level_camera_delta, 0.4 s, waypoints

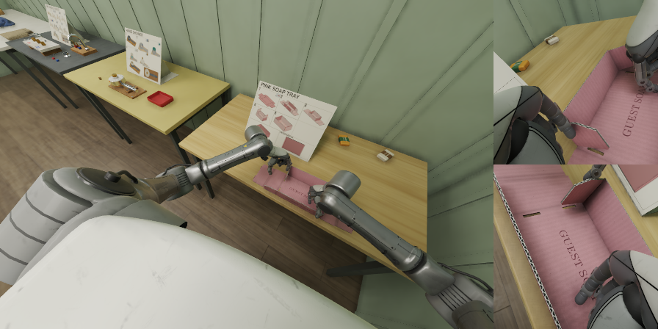R 288 690 267, -2 91 -41, 1 41 91, 44, tips 12 8 133, 16 89 134, 7 47 80, -11 43 72. L 158 660 440, 7 97 -24, -96 0 -29, 46, tips 12 -8 133, 16 -92 134, 7 -47 81, -11 -43 72. Base. Camera 1523, 0 81 59, 100 0 0

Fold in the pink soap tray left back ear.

R503512497496501499517t500500500i496536493m500500500r500500500 L550516486502500493501t500500500i500498500m500500500r500501500 B500500500
